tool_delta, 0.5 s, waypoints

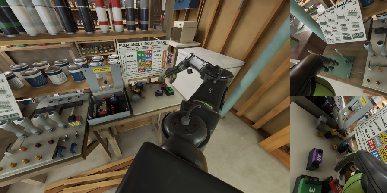R 182 411 668, -9 98 15, -99 -10 7, 42, tips 15 19 124, 24 76 125, 6 76 125, -10 40 66, -22 39 59. L -552 209 59, 0 100 0, 88 0 -48, 96, tips 15 12 123, 21 -106 124, 4 -106 125, -13 -107 122, -28 -104 102. Base. Head -61 40. Camera 1355, 0 64 77, 100 0 0

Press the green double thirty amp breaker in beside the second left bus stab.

R532477494501499456503t500498500i500501500m500502500r500500500l501500501 L500500500 B500500500
